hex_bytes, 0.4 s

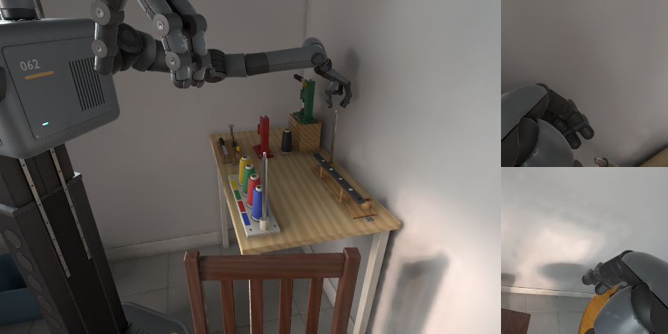R -104 53 325, 1 100 0, 93 -1 -36, 96, tips 17 -13 122, 29 106 123, 6 107 125, -18 107 121. L 318 338 1140, 0 100 1, -97 1 -22, 36, tips 17 -21 124, 26 -73 125, 6 -73 124, -13 -40 67. Base. Camera 628, -1 47 88, 100 2 0

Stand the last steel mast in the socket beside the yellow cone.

8008008008008008000008008008008008008008008008008008008008077F68AF7F68087FDBBF7FF7B48007F48577F980083C808800800800800800800
